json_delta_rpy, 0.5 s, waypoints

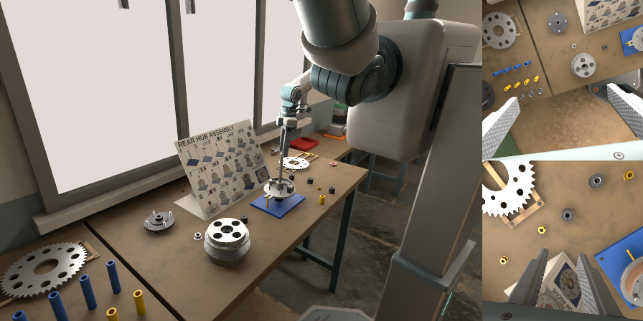R 518 -100 137, 4 5 -100, -83 55 0, 42. L 353 490 649, 0 0 -100, 0 -100 0, 128. Base. Camera -228 752 579, 71 -58 -40, -63 -78 1

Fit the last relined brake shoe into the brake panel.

{"right": {"position": {"x": 124.0, "y": -113.0, "z": -28.2}, "rotation": {"roll": -8.4, "pitch": 5.4, "yaw": 40.6}}, "left": {"position": {"x": 0.0, "y": 0.5, "z": -0.2}}, "base": {"forward": 0.1, "left": -0.3, "turn_left": 0.0}}
